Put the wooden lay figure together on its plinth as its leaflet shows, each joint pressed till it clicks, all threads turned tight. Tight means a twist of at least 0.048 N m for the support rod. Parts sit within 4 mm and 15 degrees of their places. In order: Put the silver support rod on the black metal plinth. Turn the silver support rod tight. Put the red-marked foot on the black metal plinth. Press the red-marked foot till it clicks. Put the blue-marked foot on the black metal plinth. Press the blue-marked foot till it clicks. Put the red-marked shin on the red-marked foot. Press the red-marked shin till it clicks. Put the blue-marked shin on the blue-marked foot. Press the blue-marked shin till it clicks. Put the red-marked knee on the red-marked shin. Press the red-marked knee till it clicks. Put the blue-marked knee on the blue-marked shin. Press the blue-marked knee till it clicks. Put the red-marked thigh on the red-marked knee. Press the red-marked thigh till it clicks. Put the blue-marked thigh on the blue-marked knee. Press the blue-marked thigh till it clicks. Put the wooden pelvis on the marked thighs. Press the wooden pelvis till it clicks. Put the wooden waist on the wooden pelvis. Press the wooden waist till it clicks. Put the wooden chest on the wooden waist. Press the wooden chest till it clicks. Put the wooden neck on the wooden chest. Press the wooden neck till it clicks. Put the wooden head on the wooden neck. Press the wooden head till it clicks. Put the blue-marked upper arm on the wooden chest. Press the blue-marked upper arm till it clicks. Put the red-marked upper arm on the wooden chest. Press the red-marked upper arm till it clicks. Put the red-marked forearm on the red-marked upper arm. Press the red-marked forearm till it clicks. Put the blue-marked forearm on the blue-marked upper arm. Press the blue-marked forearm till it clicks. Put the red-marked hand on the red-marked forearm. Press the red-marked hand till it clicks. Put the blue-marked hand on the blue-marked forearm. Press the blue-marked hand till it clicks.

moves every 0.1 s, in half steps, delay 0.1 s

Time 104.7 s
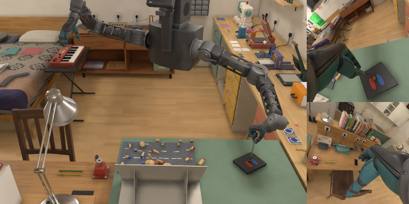C531 R377643658500600500448500414096t515488623i521606624m504606625r487607622e396649750 L638751560498600498529499404000t515460624i517446625m507456566r490458559e646678620

L500500500501542498500
Lt499496499i500504499m500500499
hold
hold
L498502499500488500500i501504498e501488498
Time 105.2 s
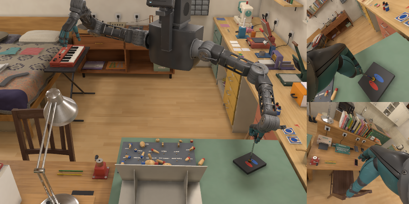C531 R377643658500600500448500414096t515488623i521606624m504606625r487607622e396649750 L639751560498600499511499401000t516459624i517448625m507456565r490458559e646676618

L498502499500472500500t499500499i500499499m500500502r500501502e503478499
L498500499500440500500t499506500i499493500m500499504r500501505
L496500500501408503500t499510500i498490501m500501505r500501506
L495502502501390503500i498490501m500500504r500501505
L497502501501386503500i499492500r500501503
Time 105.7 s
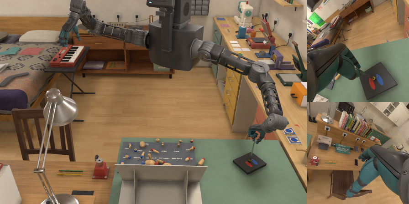C531 R377643658500600500448500414096t515488623i521606624m504606625r487607622e396650750 L638751560499600498564500423005t515467624i515439625m507456570r490459564e648677623

L499502502502388501500i500497500m500500502
L500500500501388503500i500499500m500500502
L500500500501388503500i500501500
L499500502503386504500m500500502
L497500501504386502500i500501500
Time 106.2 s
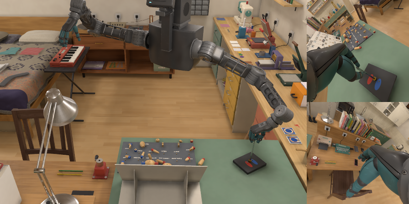C531 R377643658500600500448500414096t515488623i521606624m504606625r487607622e396650750 L637751560499600499599501511008t515469624i515436625m507456573r490460566e652693646

L497500501502386501500e497534607
L497502501499388502500m499501501
L497502501499388502500e474546590
L496500500501390503500e443584572
L494500499501394503500e437584550
